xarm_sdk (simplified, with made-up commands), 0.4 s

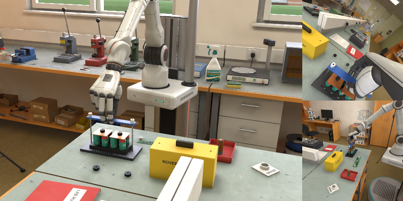R 623 124 151, 1 -1 -100, 97 25 1, 23, tips 22 43 176, 34 88 177, 9 87 177, -15 61 79, -31 60 72. Base. Camera 1650 927 686, -81 -48 -33, -52 85 2
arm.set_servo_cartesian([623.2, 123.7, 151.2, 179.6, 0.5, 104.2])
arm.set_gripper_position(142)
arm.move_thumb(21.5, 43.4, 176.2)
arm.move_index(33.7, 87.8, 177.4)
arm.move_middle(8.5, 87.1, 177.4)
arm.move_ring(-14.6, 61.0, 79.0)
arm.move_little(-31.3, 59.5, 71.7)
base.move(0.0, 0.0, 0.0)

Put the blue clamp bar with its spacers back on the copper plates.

arm.set_servo_cartesian([623.2, 123.7, 143.1, 179.6, 0.5, 104.2])
arm.set_gripper_position(49)
arm.move_thumb(22.0, 60.3, 171.3)
arm.move_index(32.5, 79.8, 174.9)
arm.move_middle(8.0, 78.9, 173.8)
arm.move_ring(-14.9, 61.5, 78.7)
arm.move_little(-30.6, 59.4, 71.7)
base.move(0.0, -0.1, 0.0)
